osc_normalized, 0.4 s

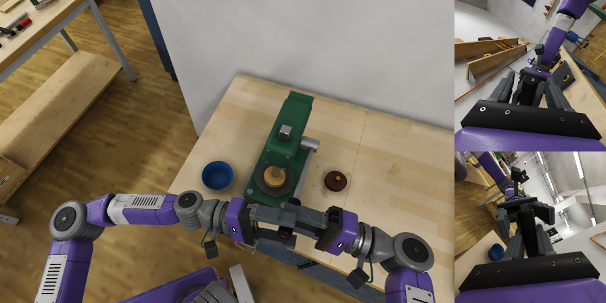R 154 -393 340, 65 76 4, 22 -24 95, 28. L 123 -381 352, -57 -79 22, -40 4 -92, 62. Camera 64 -272 855, 47 -10 -88, -34 -94 -8

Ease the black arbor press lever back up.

[0.039, -0.042, 0.147, 0.112, 0.121, 0.001, 0.99, 0.087, 0.003, 0.155, 0.126, 0.123, 0.012, -0.33]
